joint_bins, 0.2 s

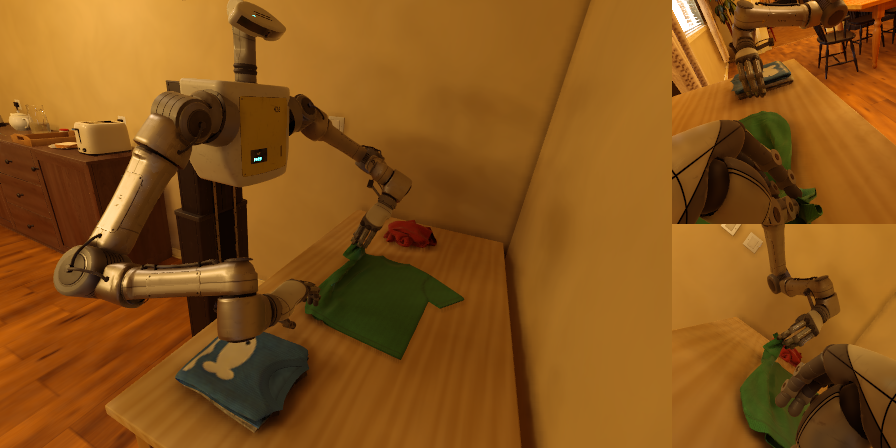R joints -7 39 -1 118 102 -76 -68, 399 -237 811, 5 50 -86, 8 86 51, 54, tips 13 15 134, 25 86 136, 6 86 135, -12 87 132. L joints 34 54 -49 126 90 -68 -16, 408 125 858, -34 0 -94, -5 100 2, 0, tips 19 -50 131, 27 -62 136, 5 -58 134, -12 -54 131. Torso joints 743. Base. Camera 716 -770 1313, -37 84 -39, 90 43 8

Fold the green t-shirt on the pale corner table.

130 129 123 133 121 129 132 132 128 128 128 128 128 128 128 128 128 128 128 128 128 128 128 128 128 128 128 0 128 128 128 128 128 128 128 128 128 128 128 128 128 128 128 128
